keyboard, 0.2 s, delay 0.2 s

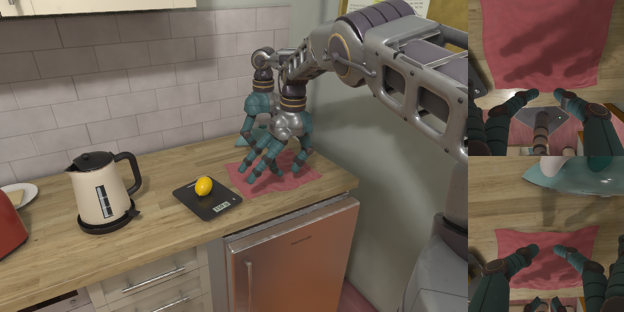R 102 555 1114, -1 100 0, 93 0 37, 34, tips 0 -32 232, 37 164 207, 0 30 234, -37 164 206. L 177 560 918, -1 100 2, 93 0 37, 35, tips 0 33 231, 37 -164 207, 0 -30 234, -37 -164 207. Camera 640, -1 48 88, 100 3 0

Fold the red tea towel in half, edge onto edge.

R> f12 s1 j1 L> d1 f12
